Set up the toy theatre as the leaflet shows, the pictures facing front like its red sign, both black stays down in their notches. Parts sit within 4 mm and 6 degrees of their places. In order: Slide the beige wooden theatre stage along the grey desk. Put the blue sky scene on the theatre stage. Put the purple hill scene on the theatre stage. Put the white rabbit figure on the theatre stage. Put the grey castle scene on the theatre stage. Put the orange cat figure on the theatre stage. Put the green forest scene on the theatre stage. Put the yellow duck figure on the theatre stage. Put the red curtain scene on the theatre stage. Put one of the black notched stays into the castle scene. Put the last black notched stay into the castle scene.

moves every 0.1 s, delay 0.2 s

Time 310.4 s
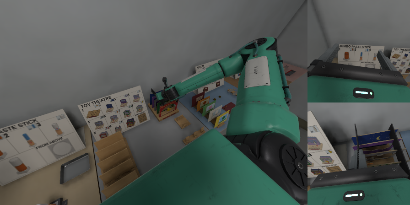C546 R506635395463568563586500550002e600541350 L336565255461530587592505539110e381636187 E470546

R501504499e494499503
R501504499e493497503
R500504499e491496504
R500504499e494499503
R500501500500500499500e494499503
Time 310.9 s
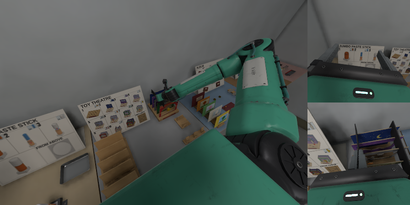C546 R507638395463568563586501550002e599542350 L336565255461530587592505539110e381636187 E470546

hold
hold
hold
hold
hold
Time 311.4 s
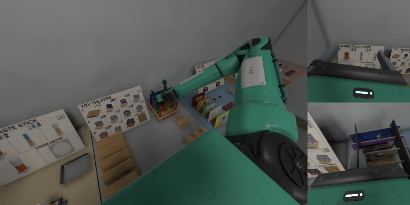C546 R507639395463568563586500550002e597541351 L336565255461530587592505539110e381636187 E470546

R501500499 L501500499
R501501499 L501501499
R500502499e499503500 L501502499e499503500
R500503499 L500502499e498504500
R500503499 L500503499e498504500
R501503499 L501503499e499504501
R501503499 L501504498e500505501
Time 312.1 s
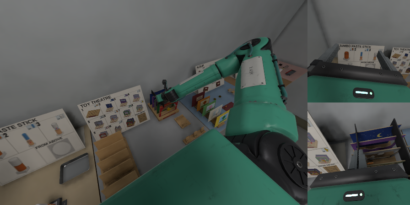C546 R506640395463569563586500550002e597542351 L336566255461530587592505539110e381636187 E470546

R501504499 L501503499e500504500
R501503500 L501503499e500503500
R501502500 L501502499e500503500
R501501499 L501501499e500502501
hold
